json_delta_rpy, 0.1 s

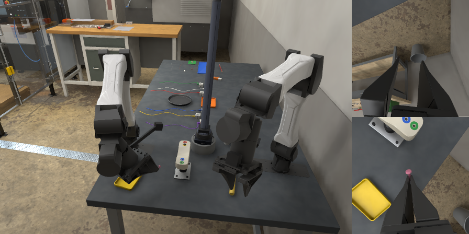R 267 -128 102, -20 43 -88, 60 76 24, 3. L 352 125 154, 37 -10 -92, 47 87 10, 38. Camera 832 52 643, -84 -17 -51, -20 98 0

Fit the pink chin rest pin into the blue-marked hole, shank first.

{"right": {"position": {"x": -0.9, "y": 16.0, "z": 5.3}, "rotation": {"roll": 3.0, "pitch": 2.7, "yaw": -0.5}, "grip": 0.00}, "left": {"position": {"x": -10.9, "y": -14.6, "z": 3.0}, "rotation": {"roll": -0.9, "pitch": -2.1, "yaw": -3.0}, "grip": 0.43}}
